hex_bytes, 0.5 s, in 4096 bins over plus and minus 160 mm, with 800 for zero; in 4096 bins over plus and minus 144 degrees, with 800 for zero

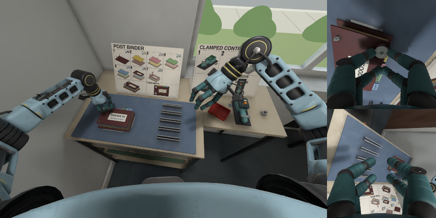R 131 376 271, -53 82 -21, -76 -57 -31, 19, tips 19 -18 131, 19 18 131, -19 18 131, -19 -18 131. L -317 582 390, 8 100 1, -14 0 99, 18, tips 18 17 131, 19 -17 131, -19 -5 127, -19 7 127. Base. Camera 650, 0 84 54, 100 0 0

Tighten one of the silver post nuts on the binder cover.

800800800800800800D388008008008008008008008008008008008007FE7FA80080380081AF7B800800800800800800800800800800800800800800800
